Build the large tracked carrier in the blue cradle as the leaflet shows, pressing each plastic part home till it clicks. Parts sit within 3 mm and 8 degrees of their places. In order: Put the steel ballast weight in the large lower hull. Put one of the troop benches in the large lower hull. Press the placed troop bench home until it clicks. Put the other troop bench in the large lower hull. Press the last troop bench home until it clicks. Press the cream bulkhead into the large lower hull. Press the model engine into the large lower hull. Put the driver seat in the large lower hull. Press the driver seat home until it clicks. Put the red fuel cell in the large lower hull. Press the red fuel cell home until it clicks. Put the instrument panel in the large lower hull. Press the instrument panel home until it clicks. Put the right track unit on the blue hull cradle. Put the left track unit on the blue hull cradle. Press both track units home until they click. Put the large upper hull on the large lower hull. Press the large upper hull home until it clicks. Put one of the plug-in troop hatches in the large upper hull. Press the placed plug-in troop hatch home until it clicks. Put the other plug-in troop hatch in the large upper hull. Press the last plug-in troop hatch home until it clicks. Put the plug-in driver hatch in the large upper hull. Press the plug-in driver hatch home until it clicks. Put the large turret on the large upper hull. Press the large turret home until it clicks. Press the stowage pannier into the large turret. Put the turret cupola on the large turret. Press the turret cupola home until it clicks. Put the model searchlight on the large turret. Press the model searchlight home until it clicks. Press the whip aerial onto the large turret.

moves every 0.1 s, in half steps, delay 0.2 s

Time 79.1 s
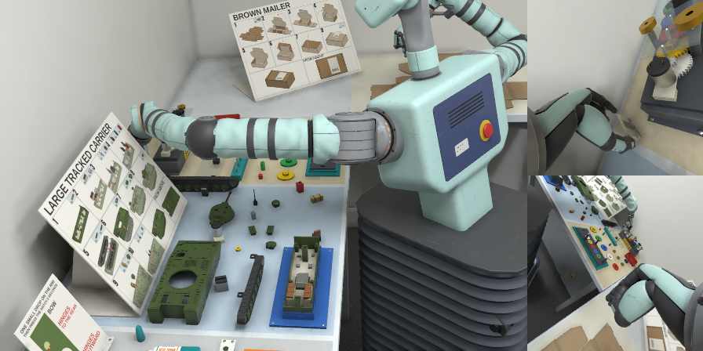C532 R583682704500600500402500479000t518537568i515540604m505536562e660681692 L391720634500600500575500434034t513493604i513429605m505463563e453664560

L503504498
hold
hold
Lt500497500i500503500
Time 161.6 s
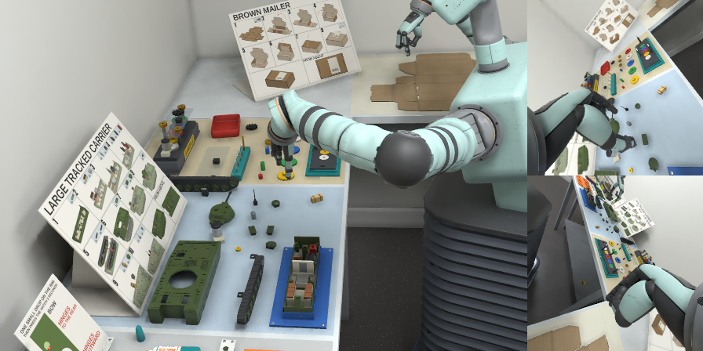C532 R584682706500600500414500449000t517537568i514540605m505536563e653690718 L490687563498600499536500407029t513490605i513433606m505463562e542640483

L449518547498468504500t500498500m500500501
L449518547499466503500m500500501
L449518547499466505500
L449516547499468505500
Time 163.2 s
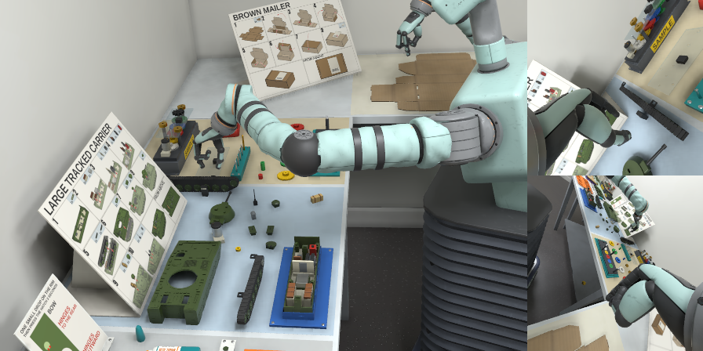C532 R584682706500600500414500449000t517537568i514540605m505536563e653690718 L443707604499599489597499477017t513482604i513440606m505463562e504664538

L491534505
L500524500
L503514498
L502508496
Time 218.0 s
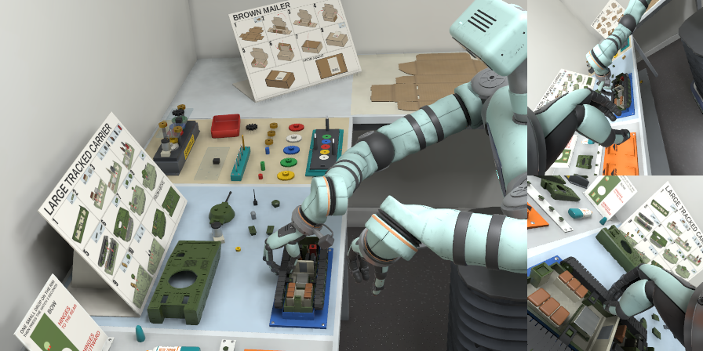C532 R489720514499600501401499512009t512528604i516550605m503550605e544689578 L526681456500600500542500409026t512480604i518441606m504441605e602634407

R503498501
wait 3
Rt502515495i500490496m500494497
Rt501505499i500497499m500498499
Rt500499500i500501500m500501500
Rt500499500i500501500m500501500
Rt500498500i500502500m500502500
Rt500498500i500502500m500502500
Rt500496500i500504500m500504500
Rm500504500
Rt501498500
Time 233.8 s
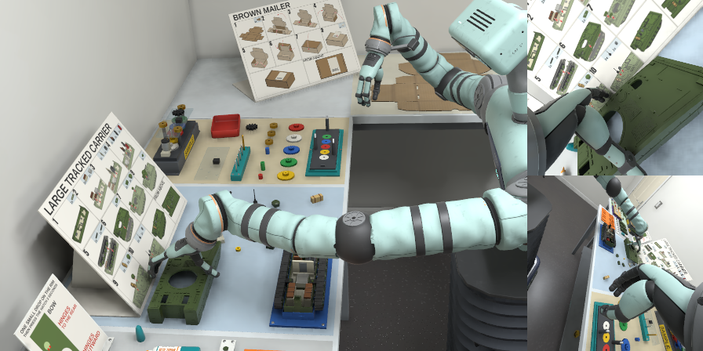C532 R548681630500600500437500423026t512520604i518559605m504559606e608690665 L437724518500600500599500487081t513528592i518393593m503393593e525674477

hold
Lt500498502i500503502m500501502
Lt500495504i500505504m500504504
Li500505504
Li500505504m500505504
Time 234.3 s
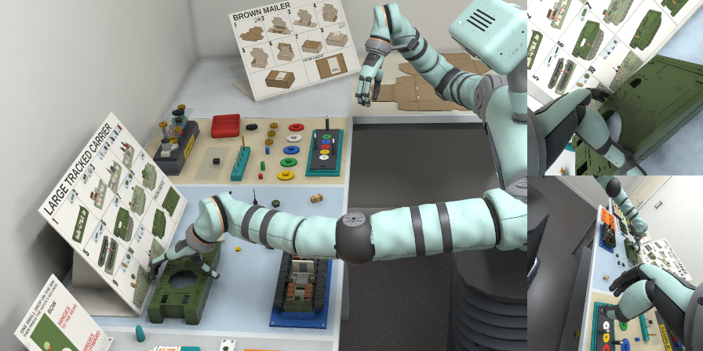C532 R548681630500600500437500423026t512520604i518559605m504559606e608690665 L437725518500600500599500487081t513528593i518394593m503393594e525675478

Lt500497501i500506504m500505504
Lt500498501i500506504m500505504
Lt500498501m500506503
Lt500503498i500501500m500506503
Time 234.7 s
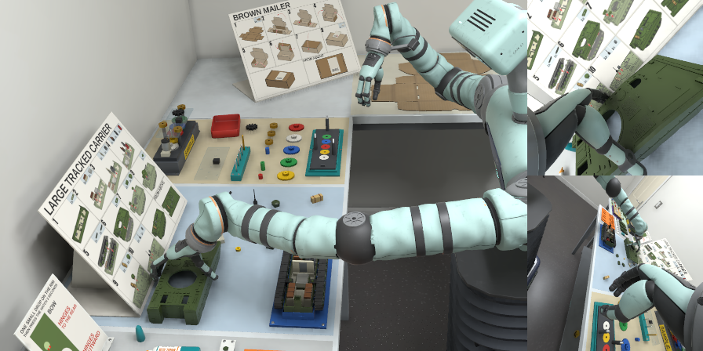C532 R548681630500600500437500423026t512520604i518559605m504559606e608690665 L437725518500600500599500487081t513524596i518400598m503399599e525675478

Lm500506503
Lm500505503
Lm500505503
Lt500498501i500501500m500501500
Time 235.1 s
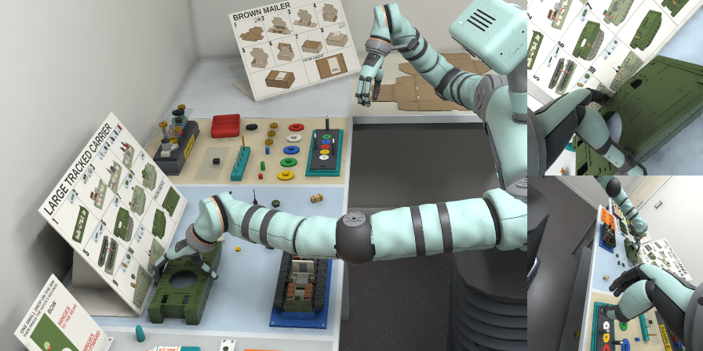C532 R548681630500600500437500423026t512520604i518559605m504559606e607690665 L437725518500600500599500487081t513524595i518402599m503405602e525675478

Lt500495503i500503501m500501499
Lt500491504i500505502m500502499
Lt500493504i500505502m500504500
Lt500494503i500506503m500507502
Lt499496502i500507503m500508502
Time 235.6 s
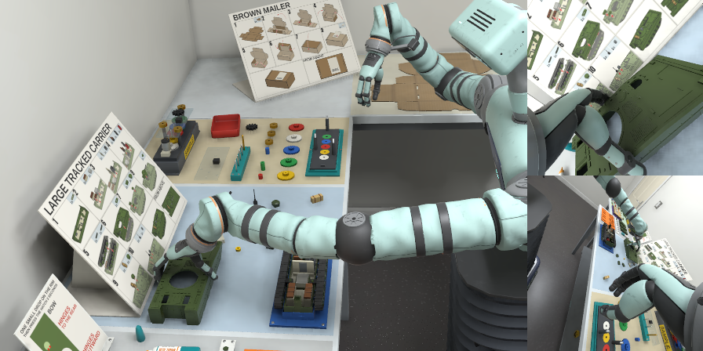C532 R548681630500600500437500423026t512520604i518559605m504559606e608690665 L437725518500600500599500487081t513522597i518405600m503407603e525675478

hold
hold
L505482497t498498501
L505462497
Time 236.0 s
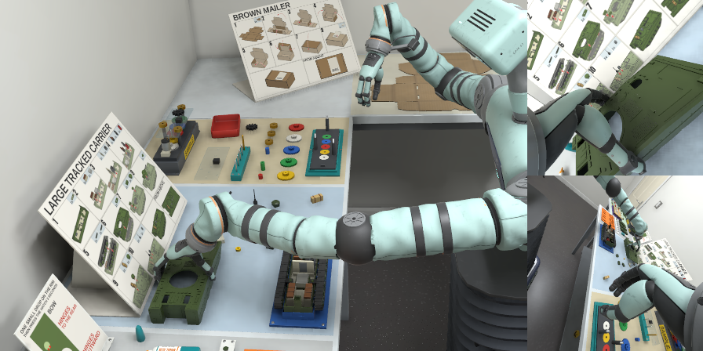C532 R548681630500600500437500423026t512520604i518559605m504559606e608690665 L437725518500600500599500487081t514518599i518406600m503408604e525675478

L506438499e496466498
L514422496
L541418494
L569430491
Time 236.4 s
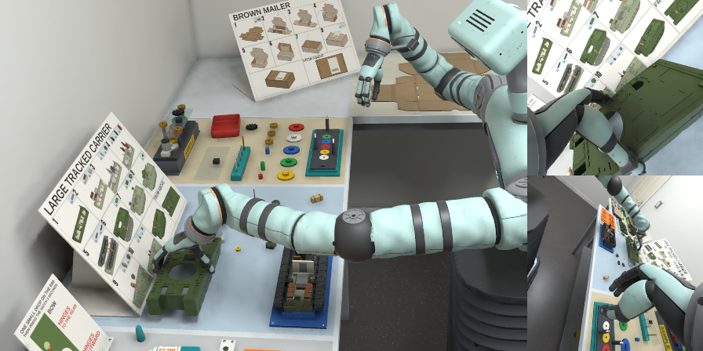C532 R548681630500600500437500423026t512520604i518559605m504559606e608690665 L437718518500600500599500487081t513519599i518406601m503408604e524671476

L592458487
L606482486t499498500m501508501
L610494486
L612498485
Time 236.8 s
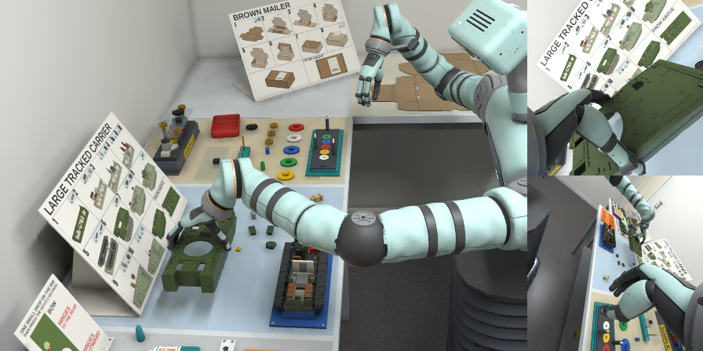C532 R548681630500600500437500423026t512520604i518559605m504559606e608690665 L450704516499600500599501487081t513519599i518406601m503408604e526663459

L613500486e526480443
L609498489
L602498488
L595502488
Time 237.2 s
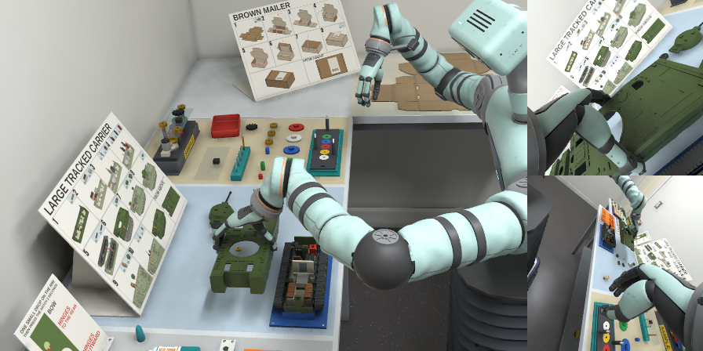C532 R548681630500600500437500423026t512520604i518559605m504559606e608690665 L474704514498600500599502487081t513519598i518406601m504408604e532659443

R502496499 L580508490
L561512494
L537518496501500497500i499507503m500509502
L515520498
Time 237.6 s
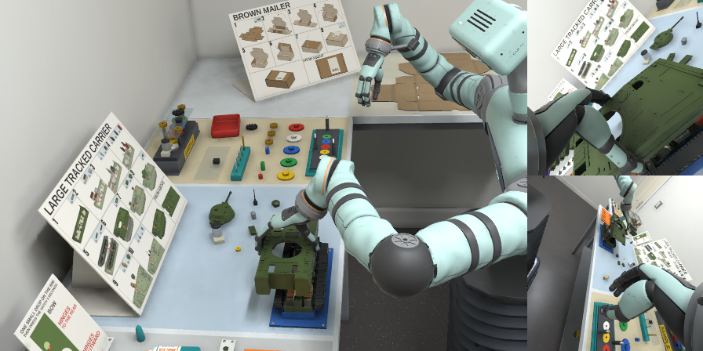C532 R548681630500600500437500423026t512520604i518559605m504559606e607690665 L492705512499600500599501487081t513518598i518406601m504408604e537656435

L503514498
L502508499
hold
hold
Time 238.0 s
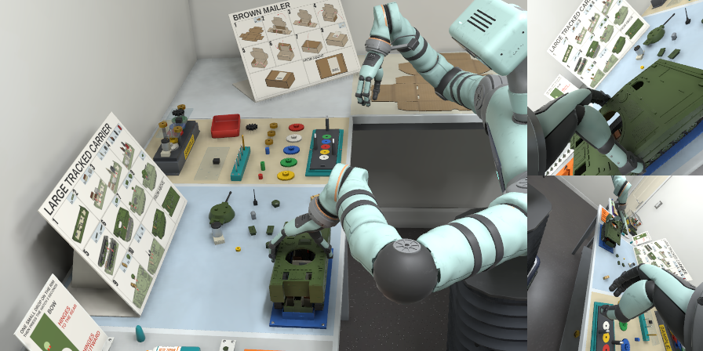C532 R548681630500600500437500423026t512520604i518559605m504559606e607690665 L498709511500600501599500487081t513519598i518406601m503408605e537658434

hold
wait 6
L500498500
hold
hold
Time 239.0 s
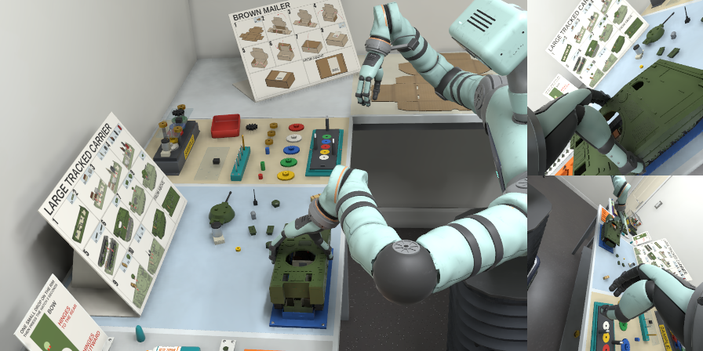C532 R548681630500600500437500423026t512520604i518559605m504559606e607690665 L498710511500600501599500487081t513519598i518406601m503408605e537658434

hold
L501498497505500501500
L501502497508500502500
L501502497508502502500
L501504497505502501500
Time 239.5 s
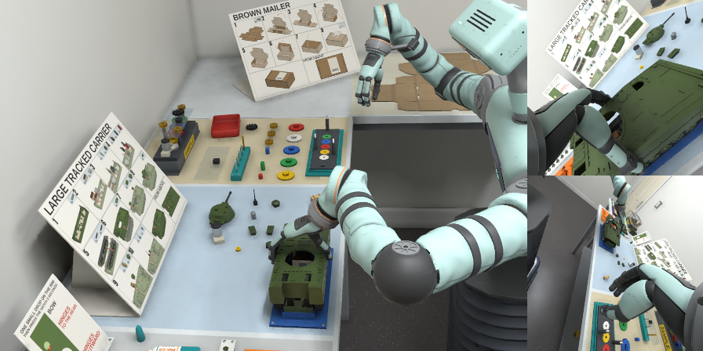C532 R548681630500600500437500423026t512520604i518559605m504559606e607690665 L498710511500600502599501487081t513518598i518406601m503408605e538659434

hold
hold
hold
hold
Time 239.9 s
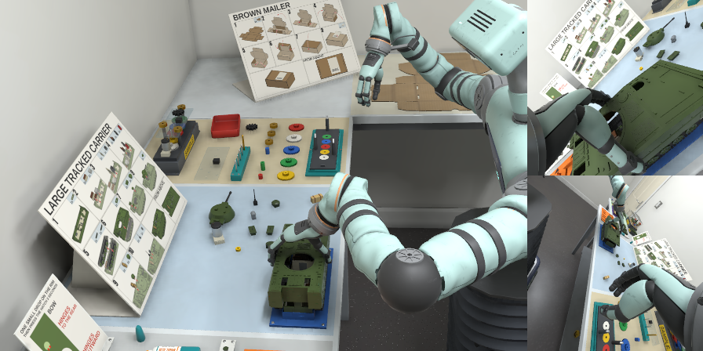C532 R548681630500600500437500423026t512520604i518559605m504559606e607690665 L498712511499600506599502486081t513518598i518406601m503408605e539661432

L503496498
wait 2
L502500499503498501500
L503502498504498502500
L502504496
L502506496
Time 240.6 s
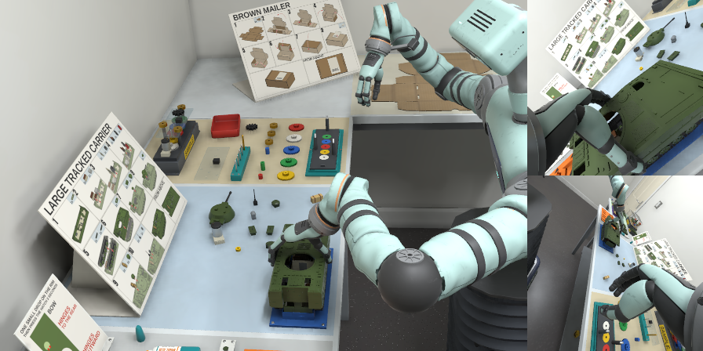C532 R548681630500600500437500423026t512520604i518559605m504559606e607690665 L498712511499600507599502487081t513518598i518406601m503408605e539661432

L502506499
L502506499
L502506499
L502504499
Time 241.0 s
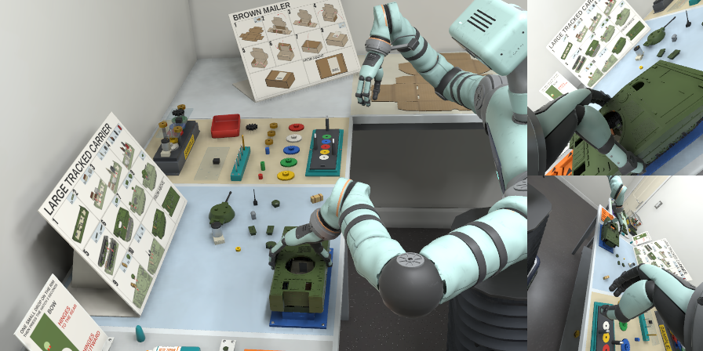C532 R548681630500600500437500423026t512520604i518559605m504559606e607690665 L498714511498600508599503487081t513518598i518406601m503408605e539662431

L502504499
L502502499
hold
hold
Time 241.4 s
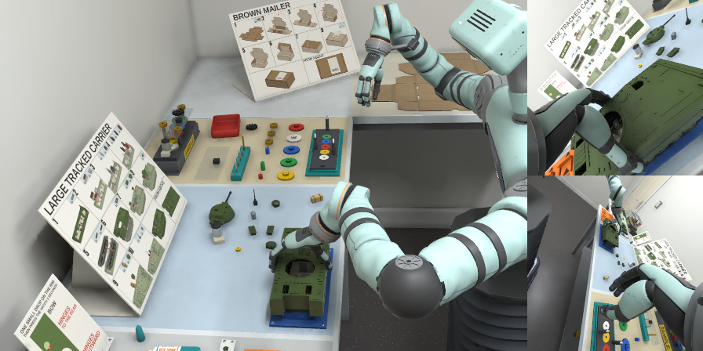C532 R548681630500600500437500423026t512520604i518559605m504559606e607690665 L498716511498600508599503487081t513519598i518406601m503408605e539663432

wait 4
Lt496499501i500506502m501506501
Lt499500500i500502500m500502500
Lt501500500i500499500m500499500
Lt500500499i500498499m500499499
Lt499502499i500498499m500498499
Lt500503498i500499499m500498499
Lt498505497i499496497m500494496
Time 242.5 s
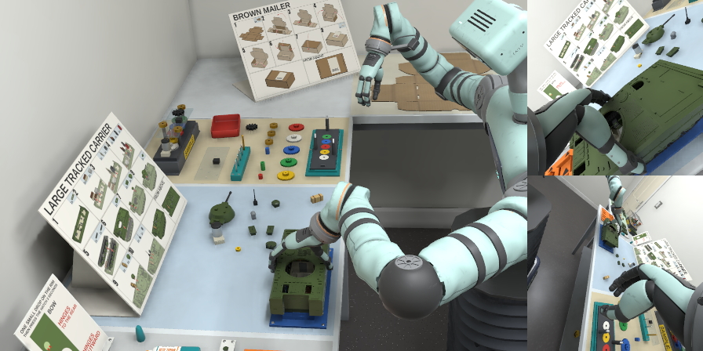C532 R548681630500600500437500423026t512520604i518559605m504559606e607690665 L498716511498600508599503487081t514519598i518404600m503406604e539664432

Lt498505496i499496497m500492494
Lt498505496i500496498
Lt499503497i500498499
hold
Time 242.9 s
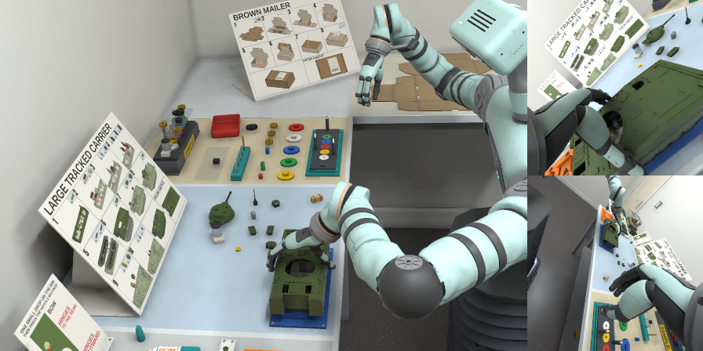C532 R548681630500600500437500423026t512520604i518559605m504559606e607690665 L498716511498600508599503487081t513525595i518401598m503401600e539664432

hold
Lt500499501
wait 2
L503484498497500499500t501499501
L505472497492500498500t501499501
L504466500489500497500t501498502
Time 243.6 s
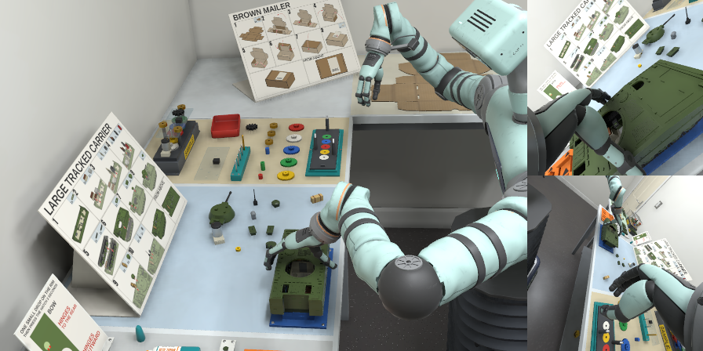C532 R548681630500600500437500423026t512520604i518559605m504559606e607690665 L498716511498600508599503487081t512527593i518399597m503397598e539664432

L504468500491500496500t500497502
L503480498495500499500
hold
hold
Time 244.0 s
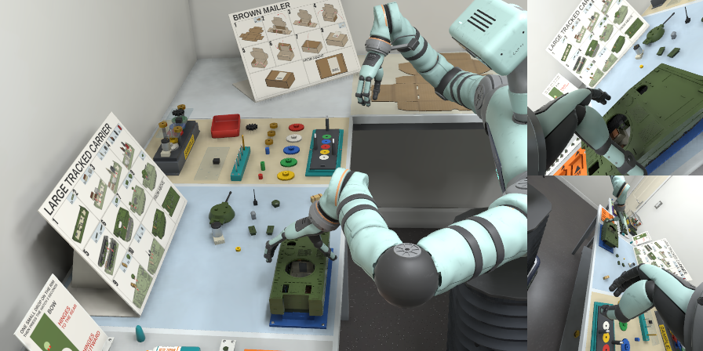C532 R548681630500600500437500423026t512520604i518559605m504559606e607690665 L498710511500600501599500487081t513525595i518399597m503397598e538659434

Lt500498501i500503502m500503502
L502496499t500493505i500509506m500509506
Lt500489507i500512507m500513507
Lt500490506i500513506m500513505
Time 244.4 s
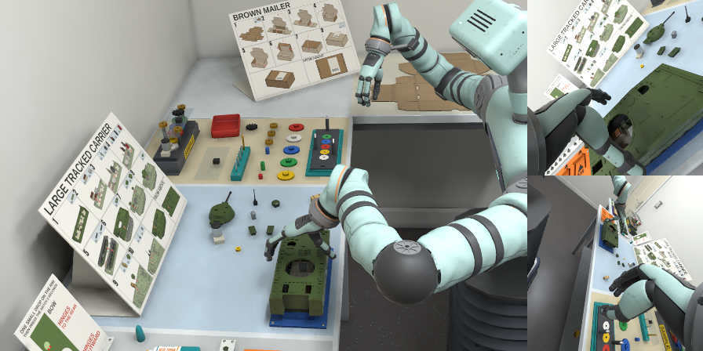C532 R548681630500600500437500423026t512520604i518559605m504559606e607690665 L498709510500600500599500487081t513523596i518400598m503399599e538658434

Lt500492504i500514504m500513503
Lt500491503i500510502m500511501
Lt500487502i500507500m500506500
Li500504500m500505500
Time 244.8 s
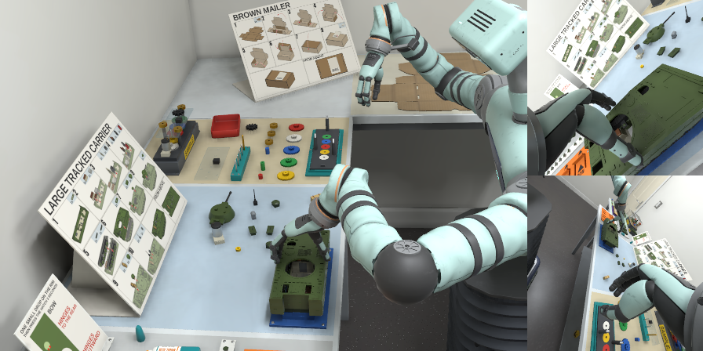C532 R548681630500600500437500423026t512520604i518559605m504559606e607690665 L498709511500600500599500487081t513512603i518416605m503415605e538658434

Lt500495500m500503500
Lt500501500i500502500m500501500
Lt500489501i500509501m500505500
L502502499t500498500i500501500m500501500
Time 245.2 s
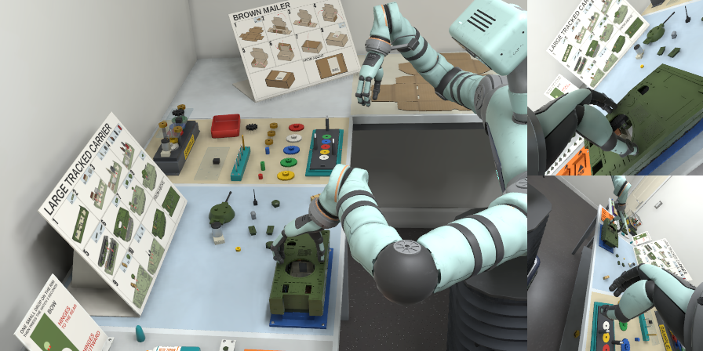C532 R548681630500600500437500423026t512520604i518559605m504559606e607690665 L498709511500600500599500487066t513500605i518422605m503421605e538658434

L502508499t500489500i500506500m500504500
L501510497t500503499i500496499m500499500
L502510496t500503499
L501516497t500504500i500495500
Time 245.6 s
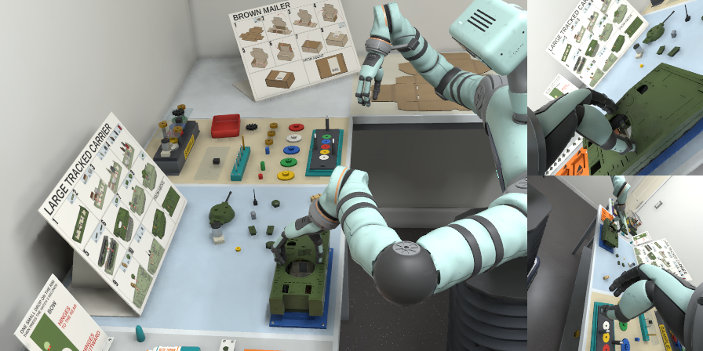C532 R548681630500600500437500423026t512520604i518559605m504559606e607690665 L498710511500600500599500487058t513496605i518426606m503424605e537659434

L502522499t500505500m500498501
L503526498
L502530496
L502530496t501505500m501497501
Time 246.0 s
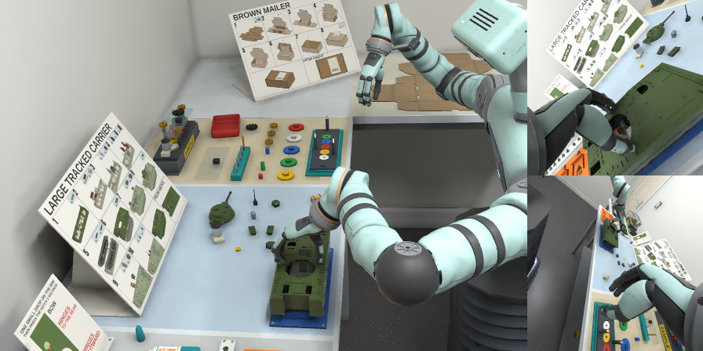C532 R549681630500600500437500423026t512520604i518559605m504559606e607690665 L498711511499600500599501487061t512497605i517423605m503424605e537660434

Lt501506499m501496501
hold
Lm501495501
Lt501506500
Lt501506500
L502528496t501507500m501494502
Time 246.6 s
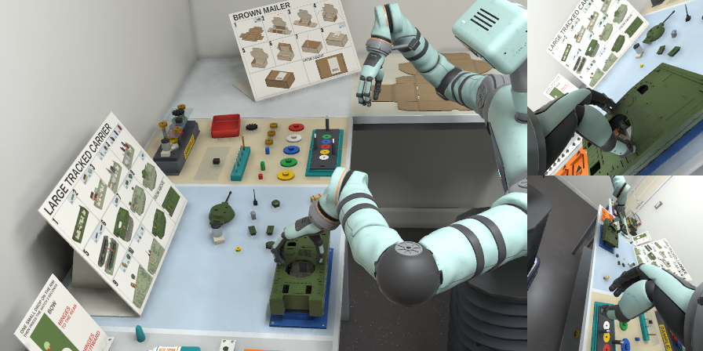C532 R549681630500600500437500423026t512520604i518559605m504559606e607690665 L498711511499600500599501487061t513498604i518422605m503424604e537660434

L502516496
L503502498m501493502
L503494498m500493502
L503486498t500502500m500493501
L503478498t500489501i500506500m500503499
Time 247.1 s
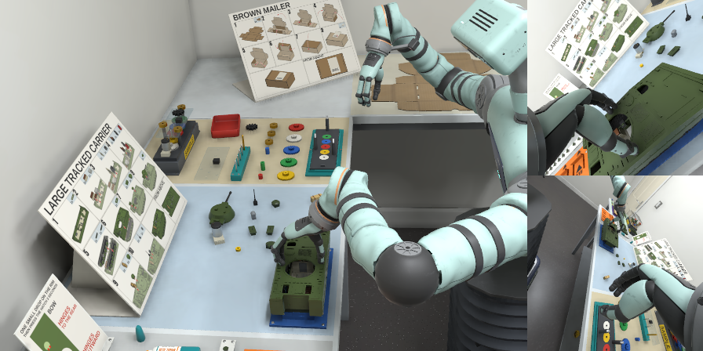C532 R548681630500600500437500423026t512520604i518559605m504559606e607690665 L498711511500600500599500487067t513502604i518422605m504424605e537659434

L503476498t501469499i500518500m500514498
L503486498t503451490i499530496m500521496
Lt499506500i500494500m499498500
L502498499t499522501
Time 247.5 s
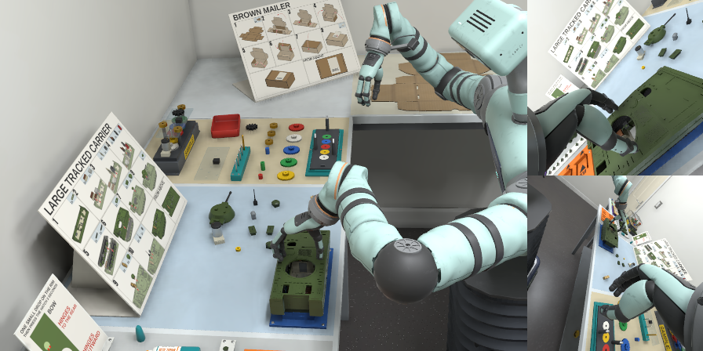C532 R548681630500600500437500423026t512520604i518559605m504559606e607690665 L498707510500600500599500487054t513493605i518429606m504424605e538657434

hold
Lm500496500
hold
hold
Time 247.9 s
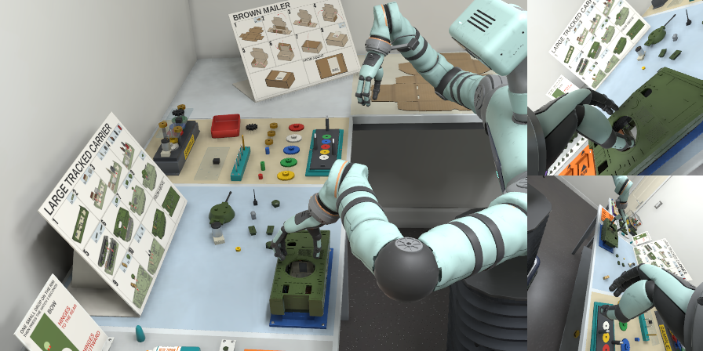C532 R548681630500600500437500423026t512520604i518559605m504559606e607690665 L498707510500600500599500487057t513494605i517425606m503424605e538657434

hold
Lt500502500i500498500m500505499
Lt500505500i498494500m500519493
Lt500509499i497490499m501536475
Lt500509498i496491498m502534463
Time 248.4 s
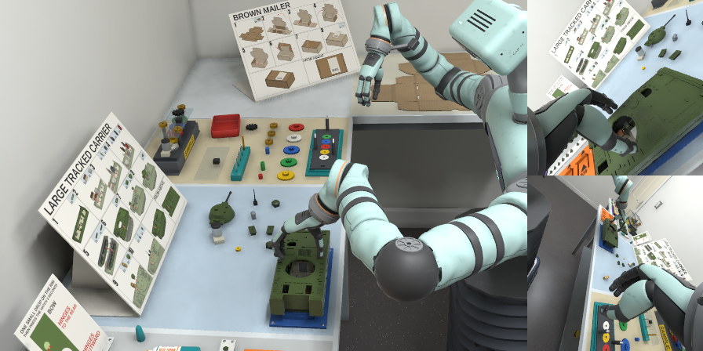C532 R548681630500600500437500423026t512520604i518559605m504559606e607690665 L498707511500600500599500487063t513499605i518423606m503424605e538657434

Lt500507498m502520469
Lt500504499i498498499
Lm500502494
Lm500500495
